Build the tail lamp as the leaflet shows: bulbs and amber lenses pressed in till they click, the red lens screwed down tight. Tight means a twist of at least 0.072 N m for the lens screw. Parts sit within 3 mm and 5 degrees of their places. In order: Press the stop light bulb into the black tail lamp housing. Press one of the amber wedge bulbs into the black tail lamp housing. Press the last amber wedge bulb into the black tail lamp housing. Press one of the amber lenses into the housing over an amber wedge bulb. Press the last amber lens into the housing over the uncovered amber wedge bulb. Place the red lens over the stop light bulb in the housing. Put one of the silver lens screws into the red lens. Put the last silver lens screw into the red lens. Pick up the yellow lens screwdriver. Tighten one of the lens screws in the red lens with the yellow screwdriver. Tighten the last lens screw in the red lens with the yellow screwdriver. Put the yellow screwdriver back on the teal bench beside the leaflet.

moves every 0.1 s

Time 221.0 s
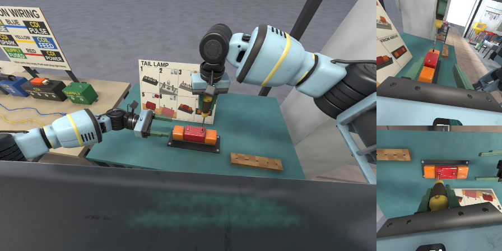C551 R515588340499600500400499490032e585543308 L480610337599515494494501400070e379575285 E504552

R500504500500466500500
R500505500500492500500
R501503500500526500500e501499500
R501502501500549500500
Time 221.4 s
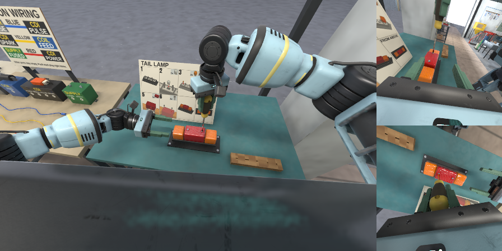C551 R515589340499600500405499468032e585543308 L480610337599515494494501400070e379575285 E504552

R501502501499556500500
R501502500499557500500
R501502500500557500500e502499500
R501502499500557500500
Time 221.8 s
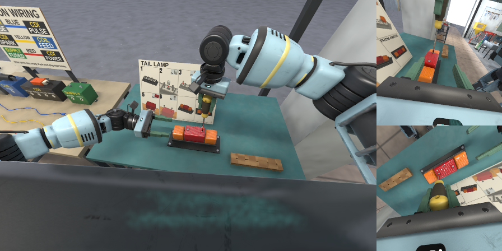C551 R515589340499600500408499540032e586543307 L480610336599515494494501400070e379575285 E504552

R501502499500558500500
R501502499499558500500
R501502500499557500500e500500500
R501502499499557500500
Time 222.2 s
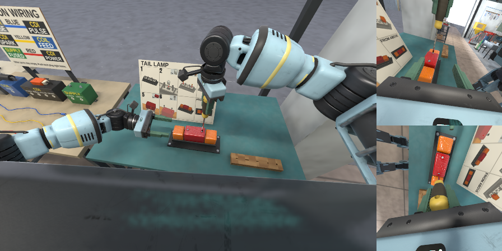C551 R516589340500600501480499598032e586543307 L480610336599515494494501400070e379575285 E504552

R500502499500558500500
R500502499500557500500e499500500
R500502499499557500500
R500503499499557500500
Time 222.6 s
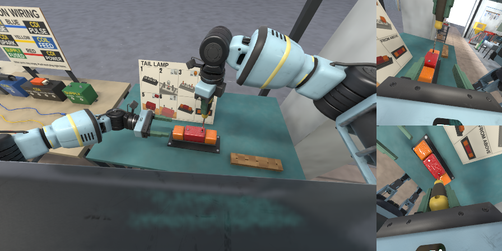C551 R516589339500600501561499579032e586544307 L480610337599515494494501400070e379575285 E504552

R499503499499557500500
R499503499499558500500e498500501
R499503500499558500500
R499503500499557500500
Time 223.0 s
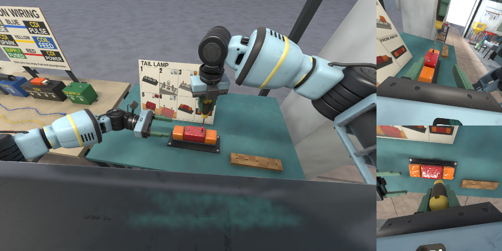C551 R515589339501600500600499505032e585544308 L480610336599515494494501400070e379575285 E504552

R499502500499557500500
R499502500499547500500
R500503500499524500500e500499500
hold
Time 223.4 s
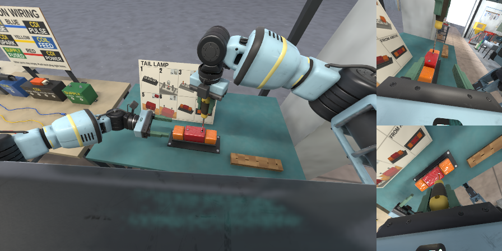C551 R515589339501600500585499447032e584544308 L480610336599515494494501400070e379575285 E504552

hold
R500502500500502500500
hold
hold
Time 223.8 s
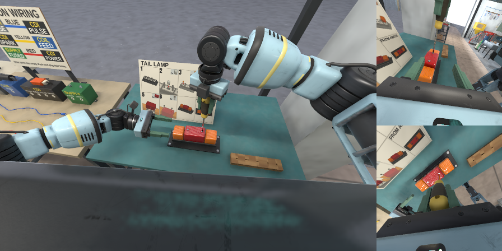C551 R515589339501600500584499446032e584544308 L480610336599515494494501400070e379575285 E504552

hold
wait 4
R500502500499522501500
R500502501499540501500
R500502501499530500500
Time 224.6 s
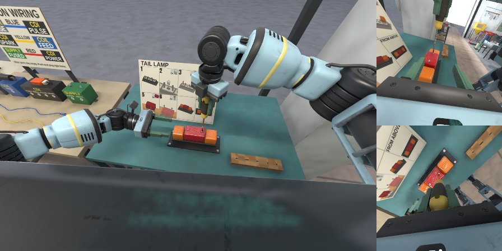C551 R515589339500600499565499424032e584545308 L480610336599515494494501400070e379575285 E504552

R499502500500512500500
R500502500500504500500
R500502500
hold
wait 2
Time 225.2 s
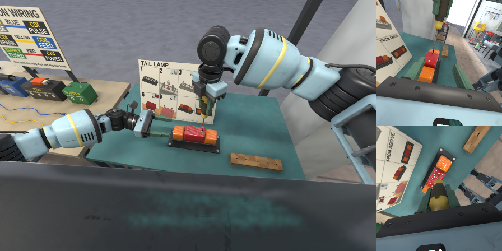C551 R515589339500600499558499419032e584545308 L480610336599515494494501400070e379575285 E504552

hold
hold
R500497500500487500500
R500492499500472501500
R497489499501467504500
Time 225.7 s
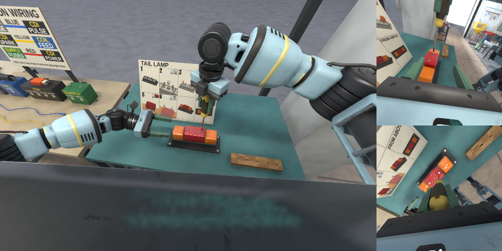C551 R515586339499600499578500437032e584544308 L480610336599515494494501400070e379575285 E504552

R494491500502468508500e507499497 L500499500500500501503
R491492501504462512500e511503496 L500495501500500504500
R489492501507454515500e513508496 L501490502501500508491
R487495501510450516500e513513495 L502486503501500513500
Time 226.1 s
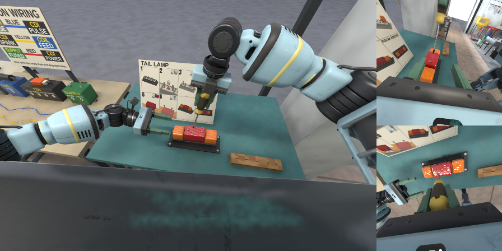C551 R510583339479598500598520495032e588546306 L480607337597524495494501400064e378571286 E504552

R486496501513450516500e512515495 L502480503501500517496
R486498501517451516500e511517494 L501477504501500518500
R486503501521453516500e511520493 L500480503501500518496
R484505501525454515500 L500478504501500518500
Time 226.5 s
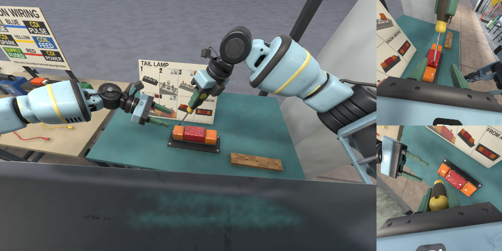C551 R504583340455589502566532568032e593553304 L481597338587549495494501400056e377554291 E504552

R483507501527456515500 L500478504501500518496
R483510500529458514500 L500479503501500518500
R483511500531462513500 L500479503501500517500
R485510500528469511500 L500482503501500515500
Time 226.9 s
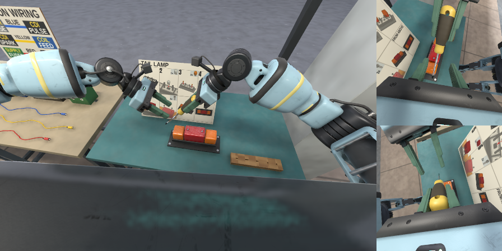C551 R496588340435576504509502600032e596565300 L481588340572570496494501400052e381537296 E504552

R488509500523476509500 L499486503500500511500
R493505500514486505500 L499492502500500506500
R497502500 L500498501500500502503
L500500500
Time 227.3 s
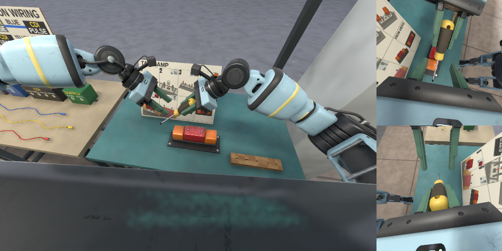C551 R493589340430571505492485599032e596570298 L481585341566575497495500400055e384530297 E504552

R500500500500500500500 L500500500500500500495
hold
hold
hold
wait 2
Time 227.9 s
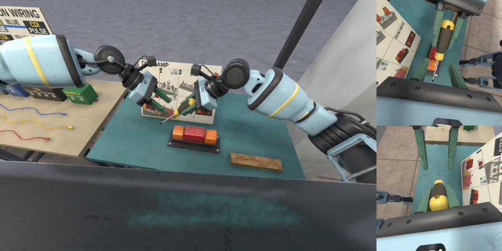C551 R493589340430571505492485599032e596570298 L481585341566575497495500400050e384530298 E504552

L505501500500501500500
L510504500
L515512500
L518519499500500501496
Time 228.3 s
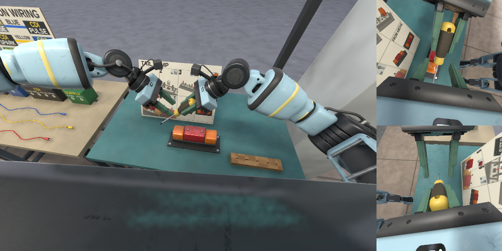C551 R493589340430571505492485599032e596570299 L486589341566575496494500400049e387531300 E504552

L516518499
L510512499500500500500
L505506500
hold
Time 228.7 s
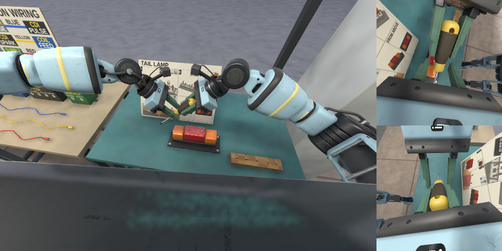C551 R493589340430571505492485599032e596570298 L490593340565576496493500400046e391533303 E504552

L500501500
L500501500500500500491
L500500500
hold
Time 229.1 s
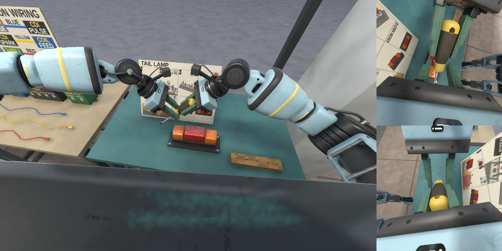C551 R493589340430571505492485599032e596570298 L490593340565576496493500400037e391533303 E504552

hold
L500500500500500500480
hold
hold
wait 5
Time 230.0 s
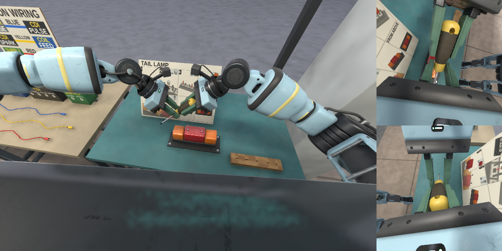C551 R493589340430571505492485599032e596570298 L490593341565576496493500400027e391533303 E504552

R500500500500500500520
hold
hold
hold
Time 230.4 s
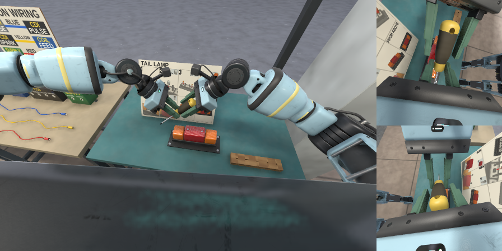C551 R493589340430571505492485599052e596570298 L490593340565576496493500400027e391533303 E504552

R504496499500500500505
R511488498
R521480498500500500509
R530473498e523484493
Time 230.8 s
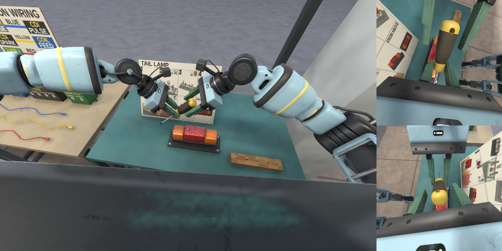C551 R498584339430571505492485599066e600568297 L490593340565576496493500400027e391533303 E504552

R536472496500499500504 L495503502500500501500
R541477495 L486509506501501504500e499498499
R539487495500500500500 L475517511501502508500e499498499
R533494495 L466523516501502511500e499500500
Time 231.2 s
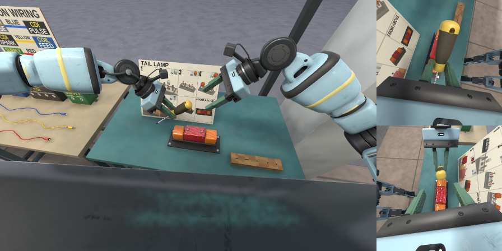C551 R515575338430571505492485598070e612562292 L484597343560580496492501400027e390533303 E504552

R521499497 L461527519501501513500
R508500499 L459527520502501513500
L459526520502502513500
R500500500 L459528519502502514500
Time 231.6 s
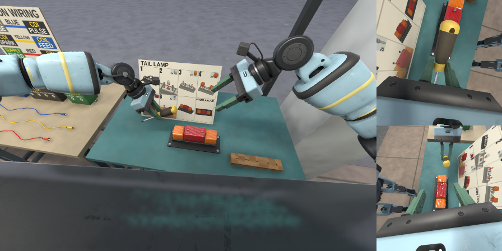C551 R520574337430571505492485598070e616562288 L466609351544590496489501401027e390535303 E504552

L460527519502502514500
L460527519502502514500
L459526519502502513500e508504505
L459527519502502513500
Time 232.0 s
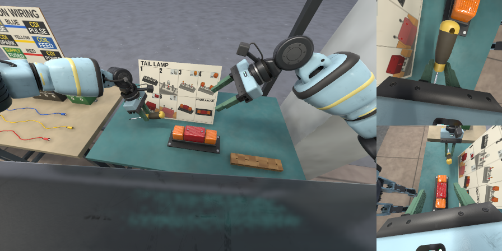C551 R521574337430571505492485598070e616562288 L448622359525597497486501401027e393537305 E504552

L460525520502502513500
L459527519502502514500
L464527517502501512500
L472529514502501509500
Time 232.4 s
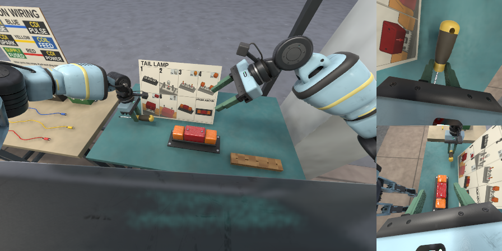C551 R521574337430571505492485598070e616562288 L431634368506600499484500401027e398542308 E504552

L482527509501501506500e508522503
L491522504
L498516501501500501500
L500510501
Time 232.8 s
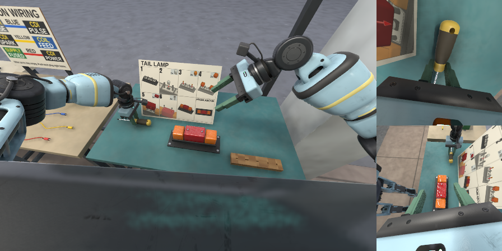C551 R521574337430571505492485598070e616562288 L425644370500600500483500401027e401550309 E504552

L500506500
L501504500
L501502500
hold
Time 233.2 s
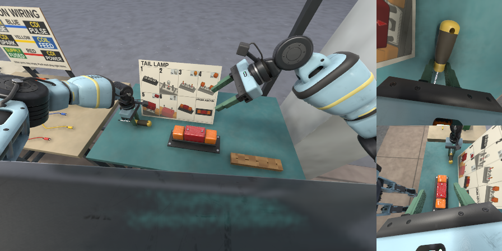C551 R521574337430571505492485598070e616562289 L425645370500600500483500401027e401551309 E504552

hold
hold
L501502500500500500515
hold
L500501500
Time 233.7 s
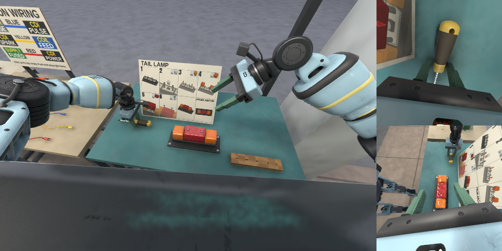C551 R521574337430571505492485599070e616562289 L426646370500600500483500401041e401552309 E504552

hold
L500494500
L500487500
L500477500500500500504
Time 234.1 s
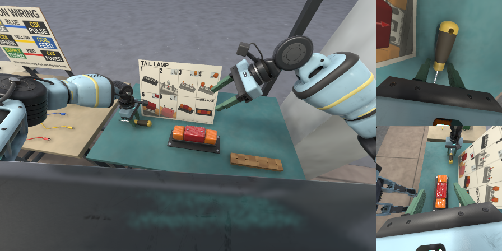C551 R521574337430571505492485598070e616562288 L426644370500600500483500401042e400550309 E504552

L500468500
L500462500
L500460500
L500463500
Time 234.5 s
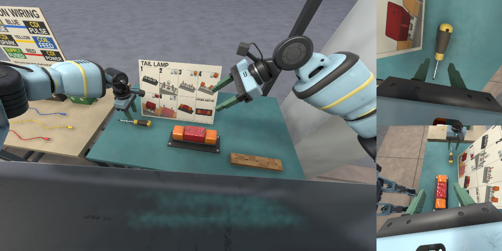C551 R521574337430571505492485598070e616562288 L426630370500600500483500402046e396541307 E504552

L500469500
L500480500
hold
L500499500
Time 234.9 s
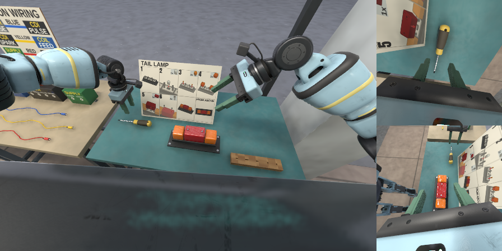C551 R521574337430571505492485598070e616562289 L426618370500600500483500402046e394536306 E504552

hold
hold
hold
hold
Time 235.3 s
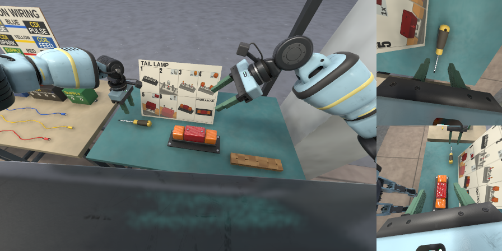C551 R521574337430571505492485598070e616562288 L426618370500600500483500402046e394536306 E504552

hold
hold
hold
hold
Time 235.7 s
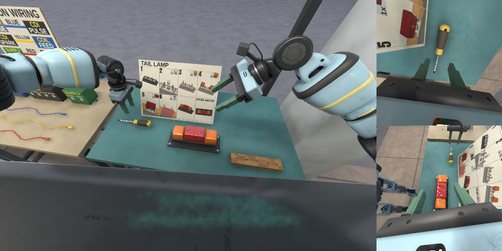C551 R521574337430571505492485598070e616562288 L426618370500600500483500402046e394536306 E504552

done
